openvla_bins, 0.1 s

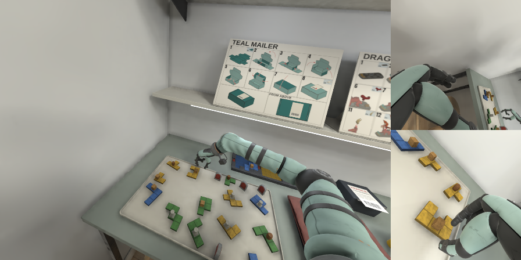R 31 179 653, -12 87 48, -91 -30 30, 16, tips 13 19 105, 13 60 106, 5 36 62. L -326 428 2, 61 -45 65, 71 -5 -71, 81, tips 13 10 103, 18 -89 104, 3 -90 105. Base. Head -33 18. Camera 526, 12 -87 -49

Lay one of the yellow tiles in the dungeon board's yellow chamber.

123 130 128 130 122 125 51 128 128 128 128 128 128 128 128 128 128 128 128 128 128 128 255 128 128 128 128 128 128 128 128 128 128 128 128 128 128
